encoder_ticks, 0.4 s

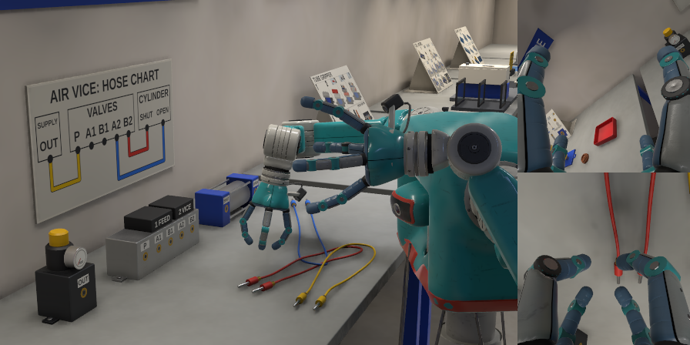R joints 71 46 -58 119 76 -91 -4, 417 -117 77, 19 13 -97, 4 99 15, 40, tips 0 -27 123, 26 0 123, 0 26 123, -26 0 123. L joints -4 66 61 139 -98 64 -70, 356 420 384, 97 -25 -7, -25 -97 -4, 126, tips 0 73 123, 73 0 123, 0 -73 123, -73 0 123. Torso joints 427. Base. Camera 433 1466 623, 0 -97 -24, -100 1 0
2859,2575,1392,3402,2909,1008,2008,40,0,-27,123,26,0,123,0,26,123,-26,0,123,2004,2802,2746,3633,931,2774,1253,126,0,73,123,73,0,123,0,-73,123,-73,0,123,427,0,0,2048

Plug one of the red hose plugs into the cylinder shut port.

2859,2546,1385,3390,2903,1019,2004,40,0,-27,123,27,0,124,0,27,124,-27,0,124,2004,2802,2746,3633,932,2773,1251,126,0,73,123,73,0,123,0,-73,123,-73,0,123,427,0,0,2048
